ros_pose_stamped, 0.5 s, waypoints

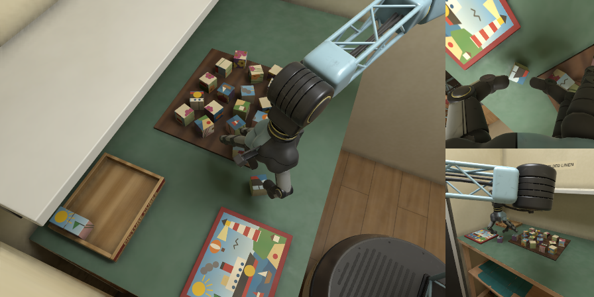R 597 119 75, 9 10 -99, 90 -44 4, 38, tips 0 -32 157, 30 124 158, 0 29 160, -30 124 158. Camera 482 459 738, 29 -45 -84, -83 -56 1
pose: {position: {x: 0.5973, y: 0.1191, z: 0.0747}, orientation: {x: -0.846, y: -0.529, z: -0.065, w: 0.020}}
gripper: {position: 0.0375}
thumb: {thumb_x: 0.0000, thumb_y: -0.0318, thumb_z: 0.1575}
index: {index_x: 0.0303, index_y: 0.1239, index_z: 0.1577}
middle: {middle_x: 0.0000, middle_y: 0.0291, middle_z: 0.1604}
ring: {ring_x: -0.0303, ring_y: 0.1238, ring_z: 0.1579}

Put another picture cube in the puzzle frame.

pose: {position: {x: 0.5941, y: 0.1204, z: 0.0752}, orientation: {x: -0.612, y: -0.789, z: -0.039, w: 0.030}}
gripper: {position: 0.0374}
thumb: {thumb_x: 0.0000, thumb_y: -0.0319, thumb_z: 0.1577}
index: {index_x: 0.0303, index_y: 0.1243, index_z: 0.1577}
middle: {middle_x: 0.0000, middle_y: 0.0281, middle_z: 0.1604}
ring: {ring_x: -0.0303, ring_y: 0.1243, ring_z: 0.1575}
